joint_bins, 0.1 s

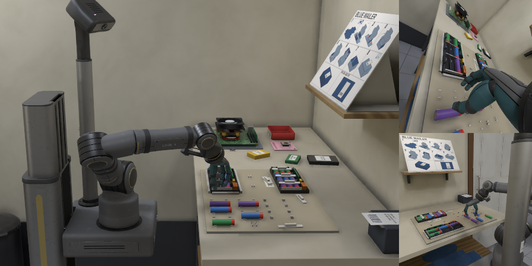R joints -73 -57 -68 121 -28 58 -39, 385 -37 72, 1 1 -100, 61 79 1, 38, tips 12 14 105, 20 65 106, 6 64 106. Torso joints 385. Base. Camera 264 -1561 668, 3 96 -27, 100 -3 1

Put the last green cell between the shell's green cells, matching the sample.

118 119 120 105 127 152 102 121 128 128 128 128 128 128 128 128 128 128 128 128 128
